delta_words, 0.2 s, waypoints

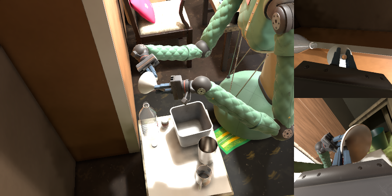R -73 1046 994, 34 -5 -94, -84 42 -33, 6. L -56 1042 901, -98 16 11, -13 -97 20, 17. Camera 1866, -8 77 63, 99 10 0

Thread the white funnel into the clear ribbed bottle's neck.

R right 0 tipaway 0 close 2 L left 1 down 1 near 1 tipaway 0 open 25
